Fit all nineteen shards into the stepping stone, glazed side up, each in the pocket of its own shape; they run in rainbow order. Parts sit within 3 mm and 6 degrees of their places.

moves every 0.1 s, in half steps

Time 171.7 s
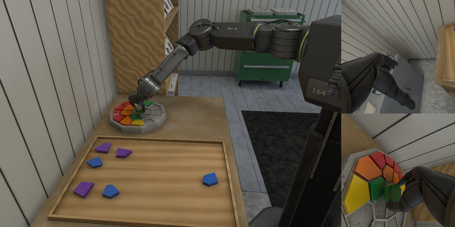C530 R464625483513592537421487560027t512512605i512565605m506538553r491535547l482535543e536547486 L568534334500600500578500563081t513510603i518411604m503410605r489410602l476412586e654481309

R474506558503534503500
R487510531503520503500
R496508514
Rt499515498r500501500
hold
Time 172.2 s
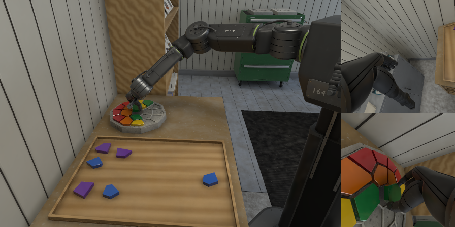C530 R461627488517592536429486569027t512512605i512565605m506538553r491535547l482535543e532549481 L568534334500600500578500563081t513510603i518411604m503410605r489410602l476412586e654481309

hold
hold
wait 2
R508496500
hold
hold
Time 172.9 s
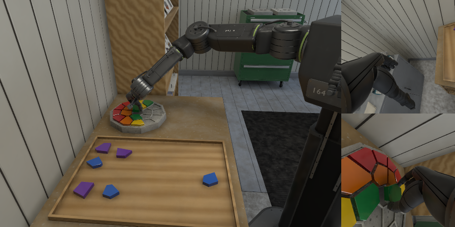C530 R461627488517592536429485569027t511512605i512565605m506538553r491536547l482535543e532549482 L568534334500600500578500563081t513510603i518411604m503410605r489410602l476412586e654481309

R504498499
R504498499
hold
Rt502515498
R506504498
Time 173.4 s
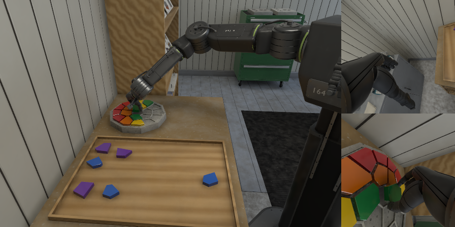C530 R461627488517592536429485569027t511512605i512565605m506538553r491536547l482535543e532549482 L568534334500600500578500563081t513510603i518411604m503410605r489410602l476412586e654481309

R505512496
R505518496
R506518498502500499500
R506514500
R506508500
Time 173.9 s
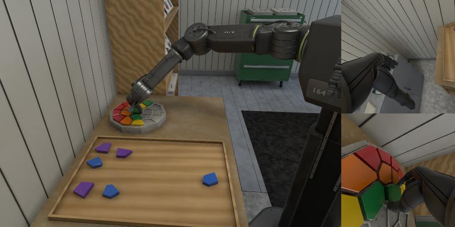C530 R461630488517592537429485569027t512512605i512565605m506538553r491536547l482535543e531550480 L568534334500600500578500563081t513510603i518411604m503410605r489410602l476412586e654481309

hold
R506500498
hold
hold
R502498501499516490500
